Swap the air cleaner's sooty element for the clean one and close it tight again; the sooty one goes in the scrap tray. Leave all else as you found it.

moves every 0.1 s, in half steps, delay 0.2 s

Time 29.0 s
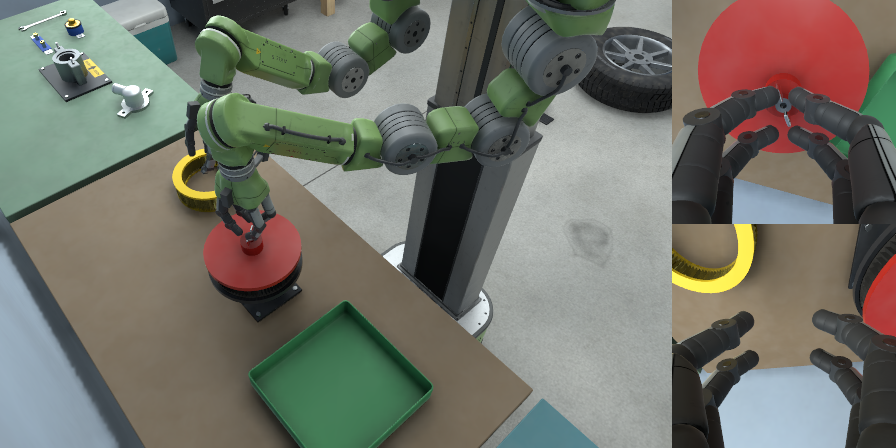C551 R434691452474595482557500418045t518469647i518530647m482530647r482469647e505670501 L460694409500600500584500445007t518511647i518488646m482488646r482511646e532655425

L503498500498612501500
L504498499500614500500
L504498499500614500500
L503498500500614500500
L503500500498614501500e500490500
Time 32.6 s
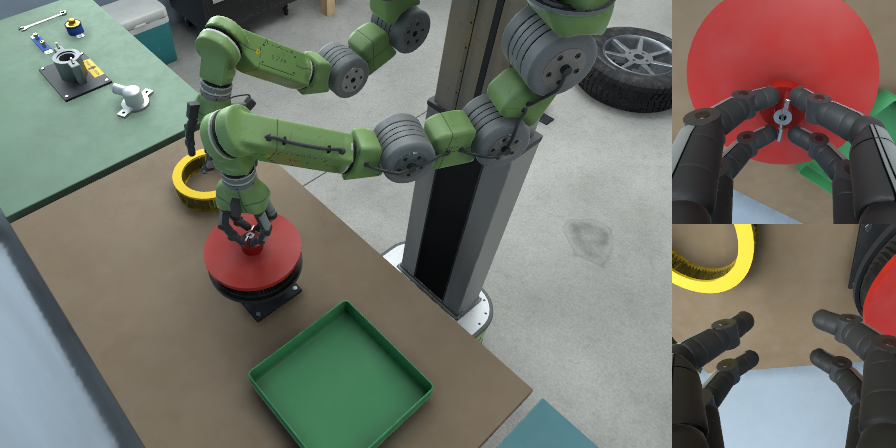C551 R434691452474595482557500418045t518469647i518530647m482530647r482469647e505670501 L460700409500600500600500493007t519512646i518488646m482487647r482511646e532660426

L504486499500588500500t500501500m500501499
L504498499500608500500
L503500500500612500500
L503500500500614500500
L503498500498614501500
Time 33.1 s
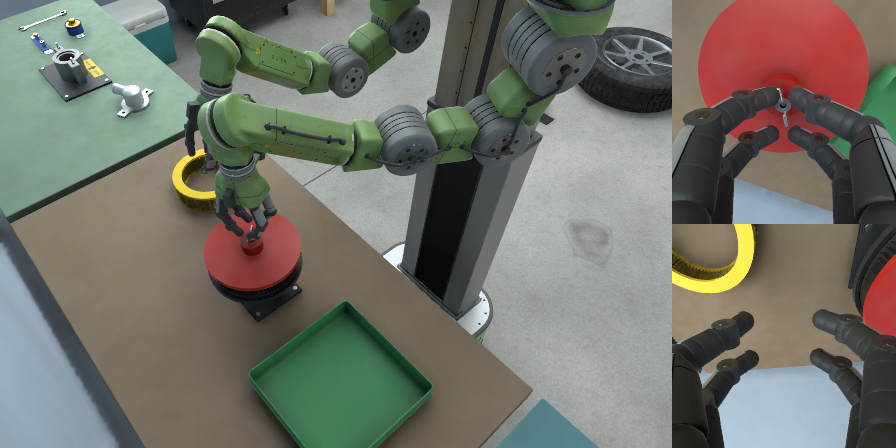C551 R434691452474595482557500418045t518469647i518530647m482530647r482469647e505670501 L460694409500600500589500454007t519511646i518488646m482489646r482511646e532655425

L503498500498614501500
L503498500500614500500
L503498500500614500500
L504498499498614501500
L504500499498612501500e500494500
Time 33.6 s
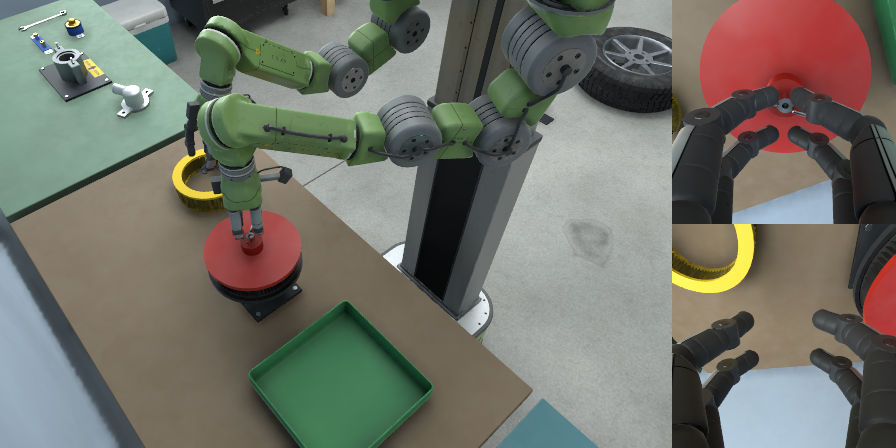C551 R434691452474595482557500418045t518469647i518530647m482530647r482469647e505670501 L460694409500600500506500400007t519512646i518488646m482488646r482511646e534649426

L503498500500614500500
L502498499500614500500e496498498
L503498500498614501500e497502500
L503500500498612501500
L503496500498606501500e499494498
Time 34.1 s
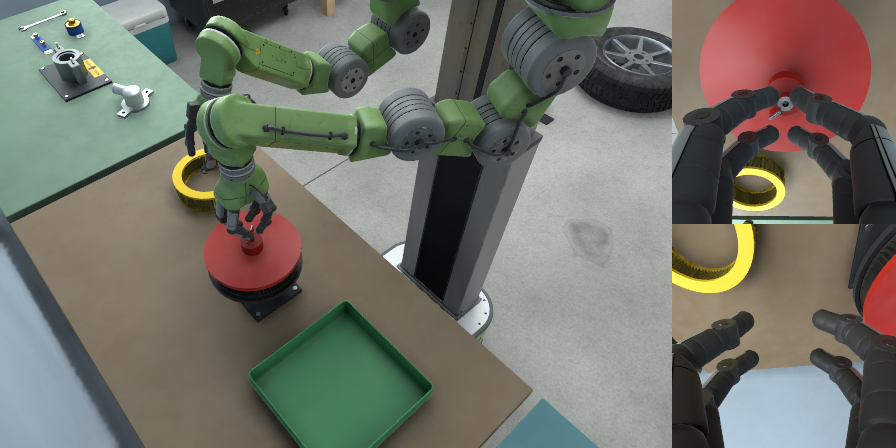C551 R434691452474595482557500418045t518469647i518530647m482530647r482469647e505671501 L460694409500600500417500444007t519512646i518488646m482488646r482511646e534647426

L504498499500568500500
L503498500500526500500
L503498500500504500500
hold
L503502500
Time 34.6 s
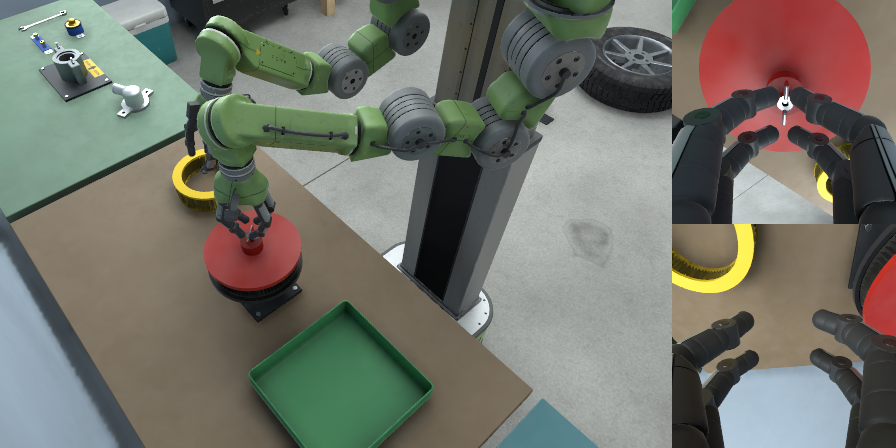C551 R434691452474595482557500418045t518469647i518530647m482530647r482469647e505671501 L460694409500600500401500511007t519512646i518488646m482488646r482511646e534646426

L503520500
L503536500500492500500
L503530500500454500500
L504510499500414500500
L504500499500392500500
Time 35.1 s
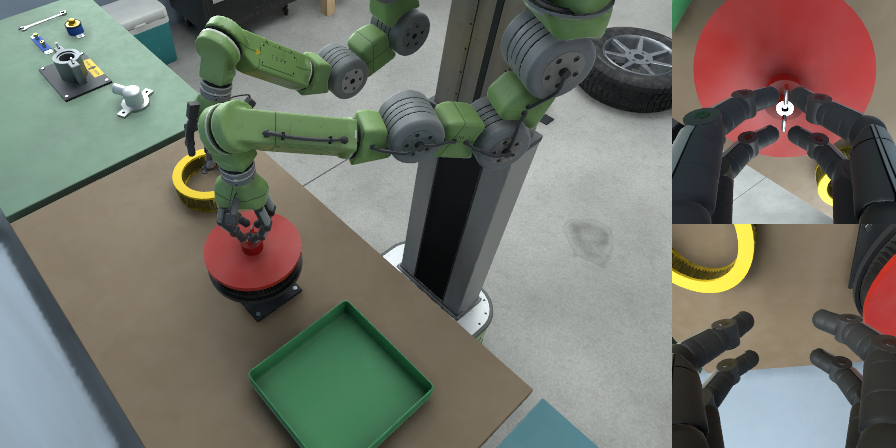C551 R434691452474595482557500418045t518469647i518530647m482530647r482469647e505671501 L460698409500600500400500509007t519512646i518488646m482488646r482511646e534649426

L504500499501386502500t500499500
L503498500501386502500
L504498499500386500500
L503498500500386500500t500498500
L503500500500386500500
